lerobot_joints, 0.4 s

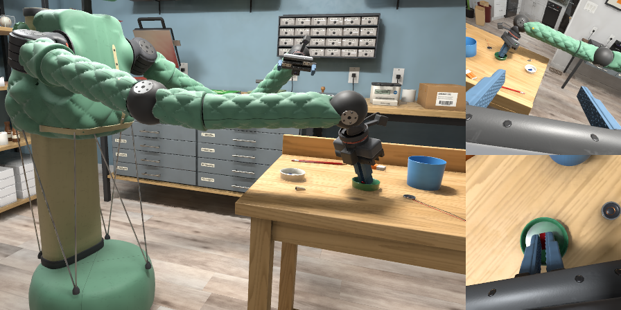R joints 75 5 -53 32 -108 74 -48, 1131 -25 25, 20 42 -88, 91 -42 1, 9. L joints 38 46 -10 105 -71 70 -31, 790 313 289, 31 -91 -26, -93 -35 11, 110. Torso joints 577. Camera 1299 -997 309, -49 84 -24, 86 51 2
{"right_j1.pos": 75.0, "right_j2.pos": 5.1, "right_j3.pos": -53.2, "right_j4.pos": 31.6, "right_j5.pos": -108.0, "right_j6.pos": 73.8, "right_j7.pos": -47.6, "right_grip.pos": 8, "left_j1.pos": 38.3, "left_j2.pos": 46.2, "left_j3.pos": -10.2, "left_j4.pos": 105.1, "left_j5.pos": -71.3, "left_j6.pos": 70.1, "left_j7.pos": -31.3, "left_grip.pos": 100, "t1.pos": 576.9}

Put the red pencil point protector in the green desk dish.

{"right_j1.pos": 74.8, "right_j2.pos": 4.9, "right_j3.pos": -53.4, "right_j4.pos": 31.4, "right_j5.pos": -108.1, "right_j6.pos": 73.5, "right_j7.pos": -47.7, "right_grip.pos": 0, "left_j1.pos": 38.3, "left_j2.pos": 46.2, "left_j3.pos": -10.2, "left_j4.pos": 105.1, "left_j5.pos": -71.3, "left_j6.pos": 70.1, "left_j7.pos": -31.3, "left_grip.pos": 100, "t1.pos": 576.9}
